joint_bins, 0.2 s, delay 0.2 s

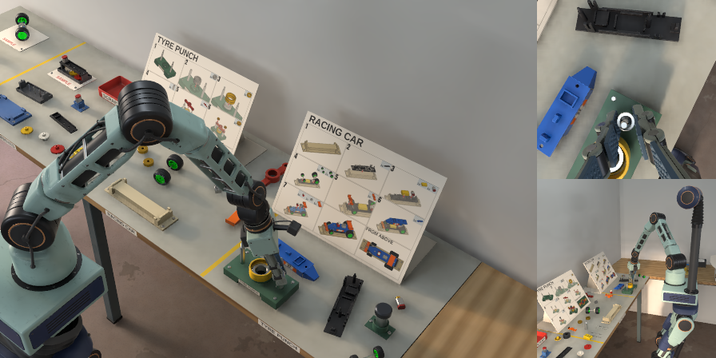R joints 53 39 17 114 -50 18 57, 426 -342 79, 18 -22 -96, -79 -61 -1, 20. Torso joints 397. Base. Camera -517 -988 1414, 60 44 -67, 60 -80 2

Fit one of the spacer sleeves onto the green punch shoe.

128 128 128 128 128 128 128 24 128 128 128 128
